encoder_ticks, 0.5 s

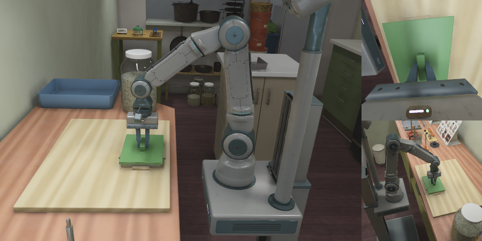R joints 14 3 9 127 0 50 -95, 409 -32 62, 0 0 -100, 100 0 0, 18. Torso joints 557. Base. Camera 320 1038 649, -4 -91 -41, -100 3 3
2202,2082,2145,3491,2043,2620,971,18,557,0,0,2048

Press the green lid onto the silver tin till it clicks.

2200,2103,2145,3502,2039,2589,975,11,556,0,0,2048
